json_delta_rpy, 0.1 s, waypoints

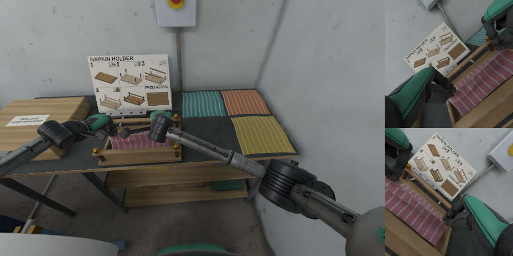R 541 98 128, 26 4 -97, 95 16 26, 0, tips 11 42 124, 21 47 125, 4 52 127, -10 43 56, -22 42 51. L 536 285 125, 25 -6 -97, -95 17 -26, 0, tips 15 -43 124, 25 -48 125, 6 -49 127, -10 -43 56, -22 -42 51. Base. Head -4 44. Camera 101 -6 593, 69 -5 -73, -7 -100 0

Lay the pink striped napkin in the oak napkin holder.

{"right": {"position": {"x": 15.0, "y": -1.0, "z": -10.0}, "rotation": {"roll": 0.1, "pitch": -0.1, "yaw": 0.0}, "thumb": {"thumb_x": 6.0, "thumb_y": 23.4, "thumb_z": -9.5}, "index": {"index_x": -1.7, "index_y": -10.6, "index_z": -4.3}, "middle": {"middle_x": 0.9, "middle_y": -13.6, "middle_z": -7.2}, "ring": {"ring_x": -0.3, "ring_y": -0.5, "ring_z": -0.5}, "little": {"little_x": 0.4, "little_y": 0.0, "little_z": 0.0}}, "left": {"position": {"x": 15.0, "y": -1.0, "z": -10.0}, "rotation": {"roll": 0.0, "pitch": -0.5, "yaw": 0.0}, "thumb": {"thumb_x": 2.9, "thumb_y": -21.3, "thumb_z": -9.8}, "index": {"index_x": -5.2, "index_y": 11.1, "index_z": -5.0}, "middle": {"middle_x": -1.2, "middle_y": 12.5, "middle_z": -7.5}, "ring": {"ring_x": 0.4, "ring_y": 1.4, "ring_z": 1.4}, "little": {"little_x": 0.5, "little_y": 0.3, "little_z": 0.5}}, "base": {"forward": 0.5, "left": 0.0, "turn_left": 0.0}}
